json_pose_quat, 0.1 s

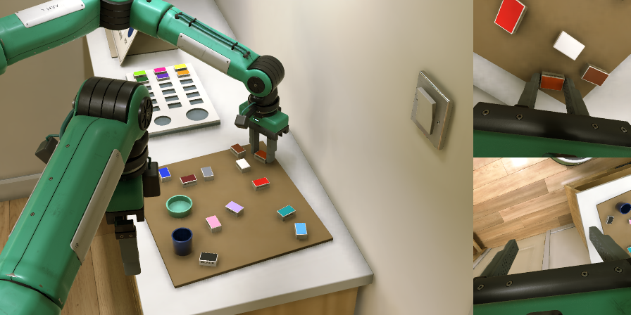R 438 -245 328, 0 0 -100, 0 100 0, 110. L 711 292 28, 0 0 -100, -64 77 0, 37. Camera 505 -909 974, 9 78 -62, 99 -13 -1
{"right": {"position": [0.438, -0.245, 0.328], "rotation": [0.001, 0.000, -1.000, 0.000], "gripper": 0.110}, "left": {"position": [0.711, 0.292, 0.028], "rotation": [0.002, -0.342, 0.940, 0.000], "gripper": 0.037}}

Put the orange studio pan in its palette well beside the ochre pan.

{"left": {"gripper": 0.025}}
